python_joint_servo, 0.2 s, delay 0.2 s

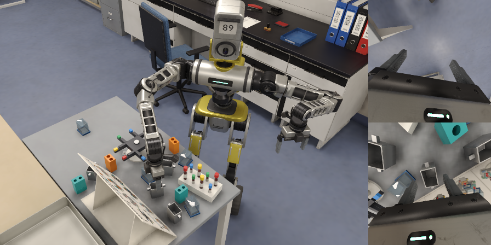R joints 101 17 -125 55 -62 71 -94, 583 -167 88, 0 0 -100, 82 57 0, 66. L joints -6 82 20 128 -88 106 -116, 299 370 173, 0 0 -100, -46 89 0, 110. Torso joints 383. Base. Camera 1452 186 1202, -74 -20 -64, -27 96 2
right.servo_j([1.761, 0.292, -2.181, 0.961, -1.078, 1.242, -1.647])
right.gripper.move(0.066)
left.servo_j([-0.103, 1.428, 0.358, 2.234, -1.528, 1.855, -2.026])
left.gripper.move(0.110)
torso.move(0.383)
base.move(0.000, 0.000, 0.000)

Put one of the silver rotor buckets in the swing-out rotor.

right.servo_j([1.716, 0.282, -2.184, 0.937, -1.091, 1.211, -1.653])
left.servo_j([-0.102, 1.427, 0.358, 2.234, -1.528, 1.856, -2.026])
